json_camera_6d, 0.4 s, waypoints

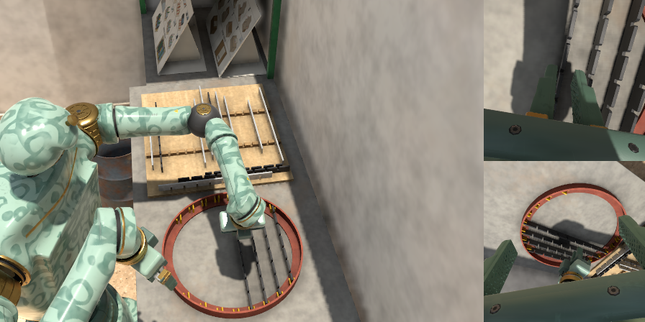R -186 214 971, 11 48 87, -80 -48 36, 110. L -8 190 1315, -9 40 91, 99 -10 14, 17. Base. Camera 1176, 3 -68 -74
{"right": {"position": [-0.186, 0.214, 0.971], "rotation": [-0.591, 0.737, -0.329, -0.800, -0.480, 0.361], "gripper": 0.110}, "left": {"position": [-0.008, 0.190, 1.315], "rotation": [-0.145, -0.913, 0.381, 0.986, -0.100, 0.136], "gripper": 0.017}, "base": [0.000, 0.000, 0.000]}

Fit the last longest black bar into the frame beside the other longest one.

{"right": {"position": [-0.186, 0.213, 0.971], "rotation": [-0.590, 0.737, -0.329, -0.800, -0.480, 0.361], "gripper": 0.110}, "left": {"position": [-0.036, 0.063, 1.418], "rotation": [-0.162, -0.857, 0.489, 0.984, -0.105, 0.142], "gripper": 0.017}, "base": [0.000, 0.000, 0.000]}
